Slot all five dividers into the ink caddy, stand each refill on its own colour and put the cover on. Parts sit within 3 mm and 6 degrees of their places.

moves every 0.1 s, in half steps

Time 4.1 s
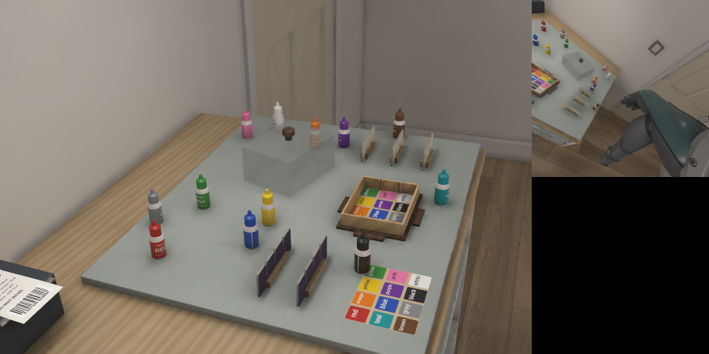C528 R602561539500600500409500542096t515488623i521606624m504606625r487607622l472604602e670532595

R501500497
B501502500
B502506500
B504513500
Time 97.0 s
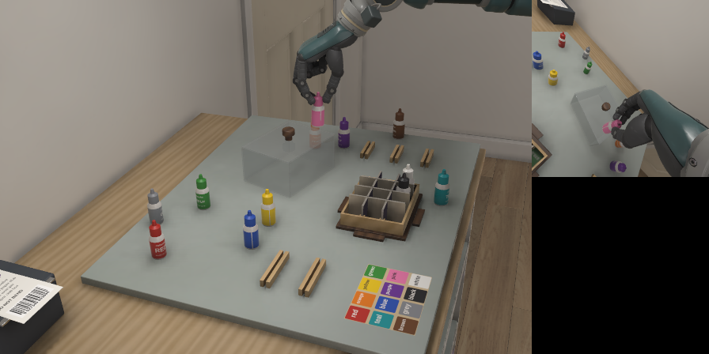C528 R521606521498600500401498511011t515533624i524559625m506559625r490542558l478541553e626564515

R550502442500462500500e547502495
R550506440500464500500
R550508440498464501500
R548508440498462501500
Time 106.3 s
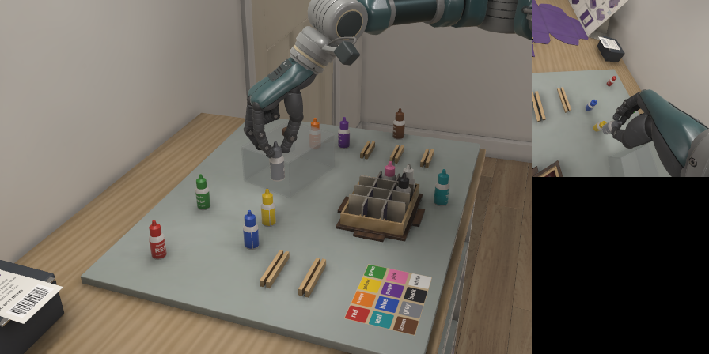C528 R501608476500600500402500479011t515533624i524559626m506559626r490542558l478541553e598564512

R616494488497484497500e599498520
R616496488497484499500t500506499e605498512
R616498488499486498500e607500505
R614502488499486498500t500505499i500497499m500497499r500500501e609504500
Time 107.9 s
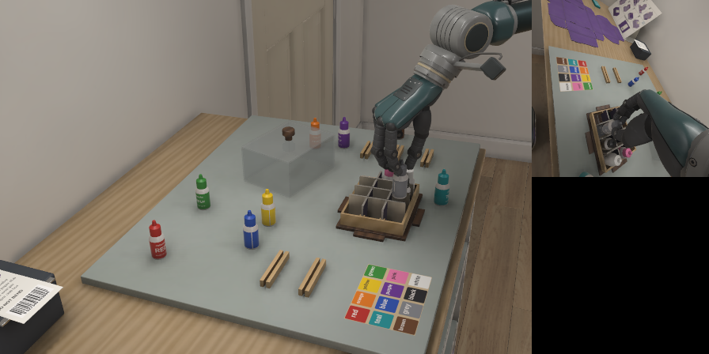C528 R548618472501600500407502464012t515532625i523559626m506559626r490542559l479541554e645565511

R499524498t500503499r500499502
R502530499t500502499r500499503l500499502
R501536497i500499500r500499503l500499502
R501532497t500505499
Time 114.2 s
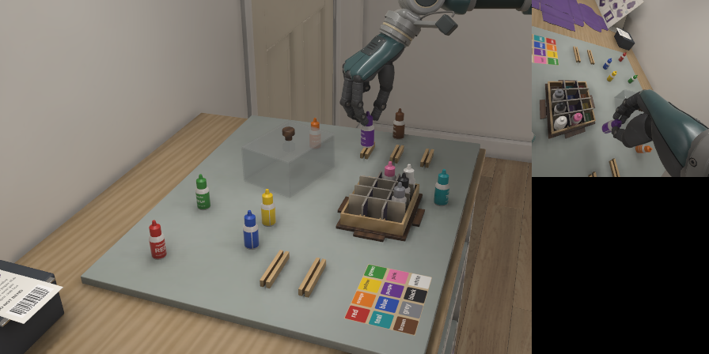C528 R541609505500600501407501464011t515534624i524560625m506560625r490541558l478541552e643565512

R512460401
R511480410
R511516425r500501499
R508548447
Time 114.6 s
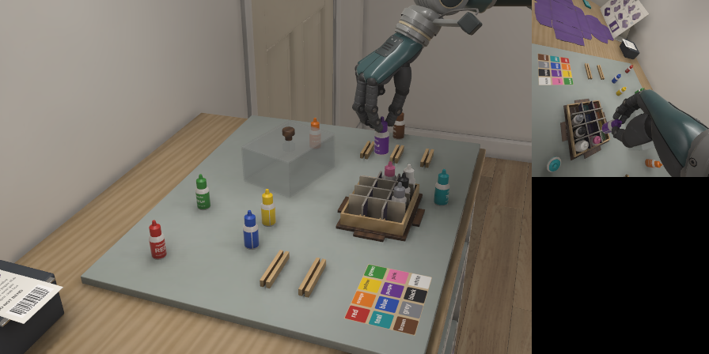C528 R543606486500600501407501464011t515534624i524560625m506560625r490541558l478541552e644565512

R504562473
R501552491
hold
R501504497
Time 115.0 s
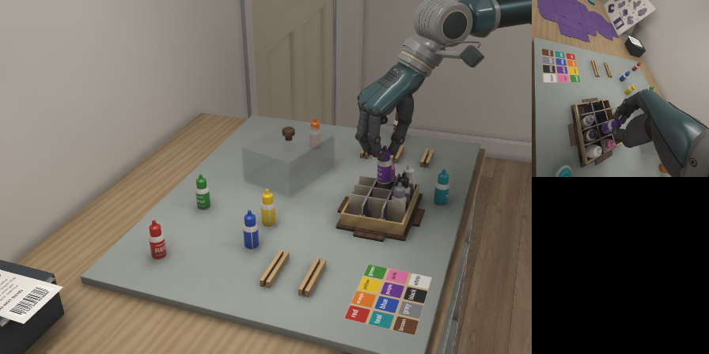C528 R543616483501600500407501464011t515534624i524560625m506560625r490542557l479541552e644566512

hold
hold
R504500499499500503500
R504502501497500505500
R504504499
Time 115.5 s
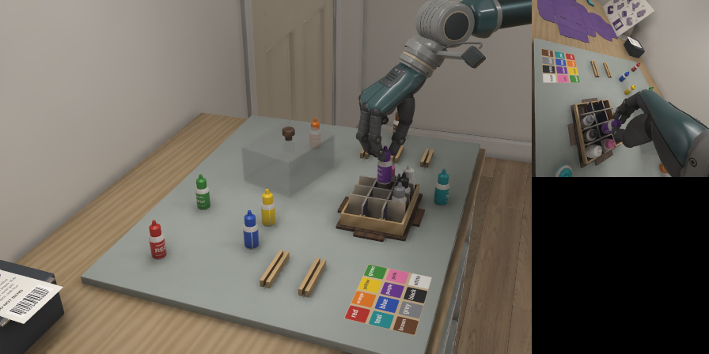C528 R544616484499600499407499464011t515534624i524560625m506560625r490542557l479541552e646566511

R503506497
R501512496
R501522497
R501532497
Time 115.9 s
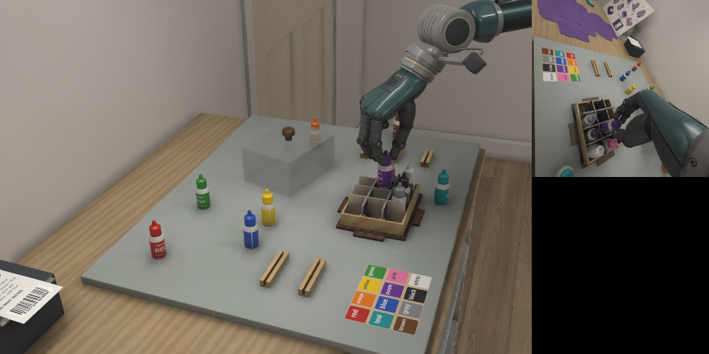C528 R544619484498600499407498464011t515534624i524560625m506560625r490542557l479541552e646566511

R501536497
R501532497
R501526497501500502500
R501520497
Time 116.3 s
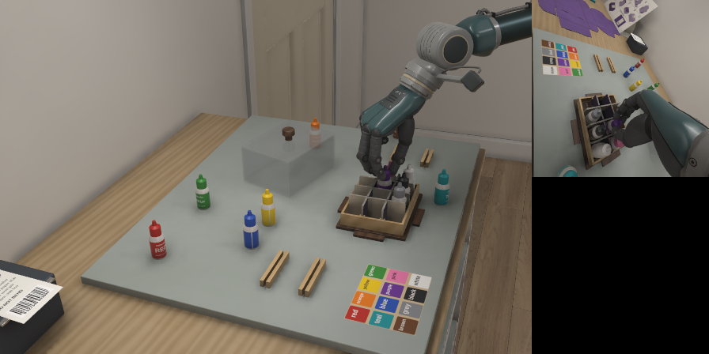C528 R544626484498600499407498464011t515534624i524560625m506560625r490542557l479541552e646567511

R501514497
hold
hold
hold
R499500498500502500500t501503499i499498499m500498499
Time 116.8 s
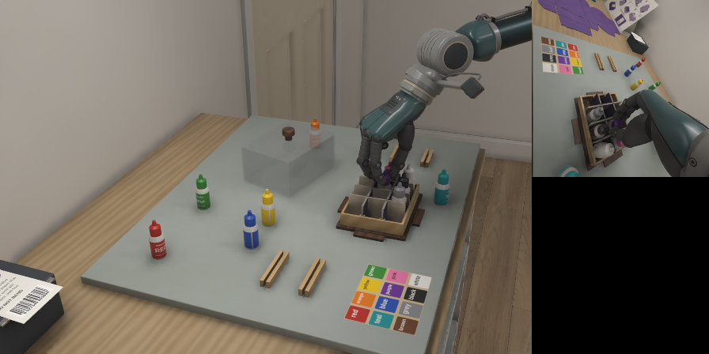C528 R544628484498600499407498464011t515534624i524560625m506560625r490542557l479541552e646567511

Rt500501500i500499500m500499500
R501500497500502500500t500499500i500501500m500501500
Rt500498500i500502500m500502500
R501498497t500498500i500503500m500503500
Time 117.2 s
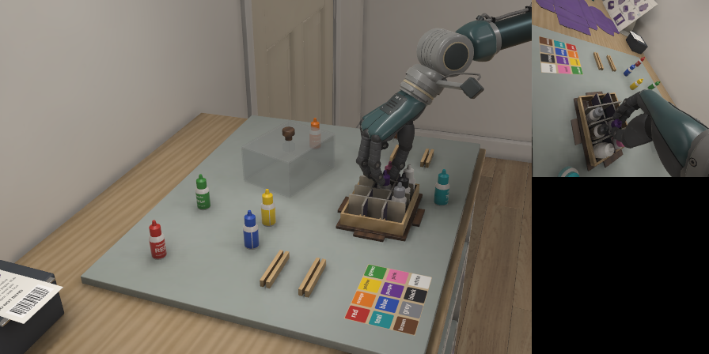C528 R544628484498600499406498465014t515532624i524561625m506561625r490542557l479541552e646567511

R501496496t500497500i500503500m500503500
R501484496t500492500i500508500m500509500r500499502l500499502
R499472498t500492500r500499504l501498503
R499462498i500506500l501497503
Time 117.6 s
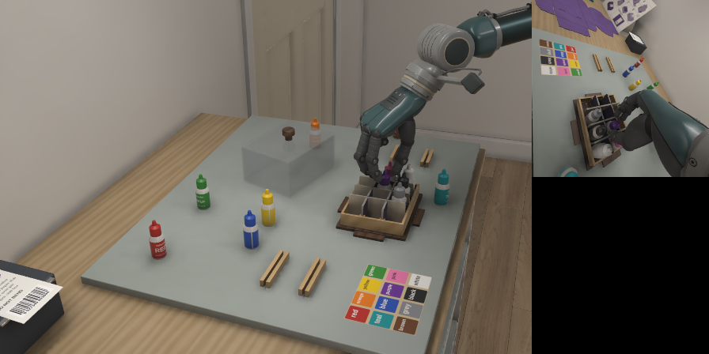C528 R544625484498600499406497466028t515526624i524568625m506569625r490541559l479540554e646567511

R497460497l500499505
R470464499r500498503l500500504e471494509
R438472503r500498503e437496518
R411482506r500499503e413498522
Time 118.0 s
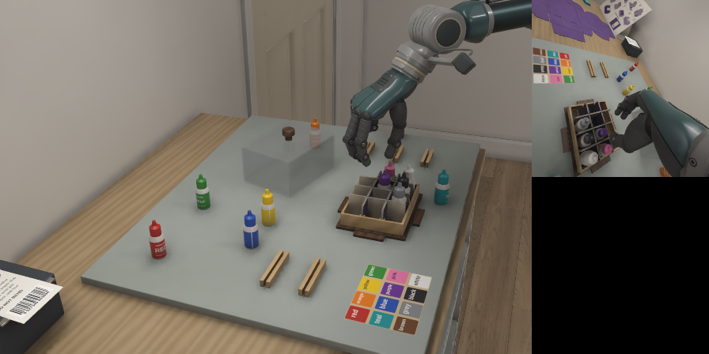C528 R538618484498600499406497466033t515523624i524571625m506571625r490539563l479539558e640566513

R401486507502500499500l500500501
R397486508r500501501
R397488508502500499500r500501501
R397490508r500501501
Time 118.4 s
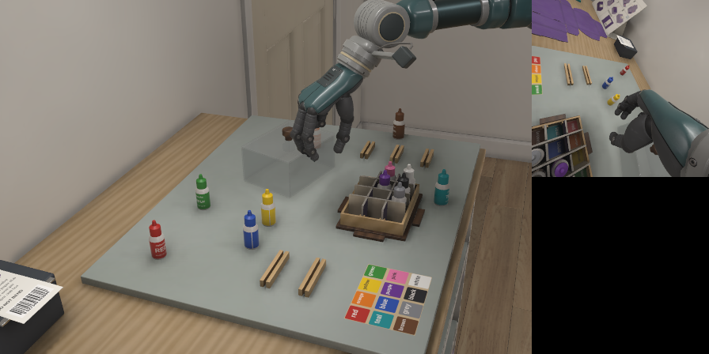C528 R516615487499600499406499465033t515523624i524571625m506571625r490540565l478539559e618566515

R395492507502498499500r500500501e398496491
R395492507
R396492509
R397498508500500500500
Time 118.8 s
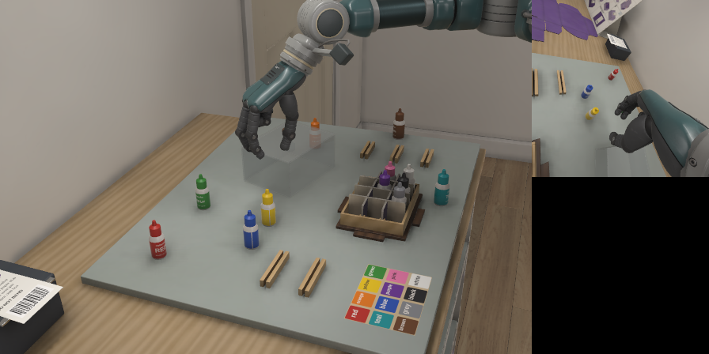C528 R493614489500600500407500464033t515523624i524571625m506571625r490540566l478539559e596566512

R397504508
R397514508
R404524508503500501500e403510447
R428538504
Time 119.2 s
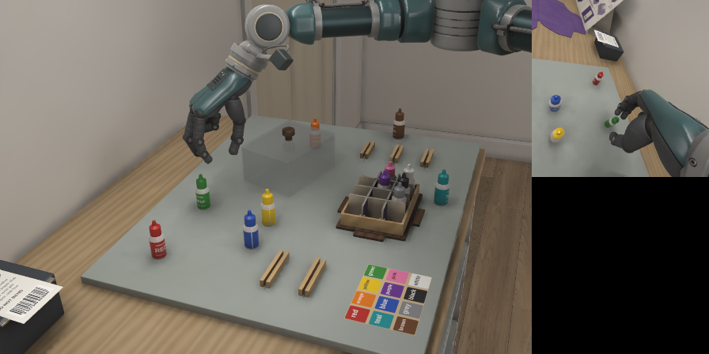C528 R471617491501600499407501464033t515523624i524571625m506571625r490540566l478539559e575568502

R454542502
R482532502
hold
hold
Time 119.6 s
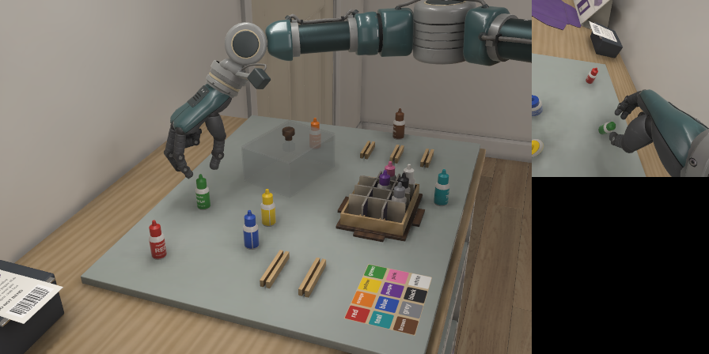C528 R465623492500600500407500464033t515523624i524571625m506571625r490540566l478539559e568571498

hold
R501516497t500502500i500497500m500497500
R501532497t500508500i500492500m500491500
R501532497t500504500i500496500m500497500
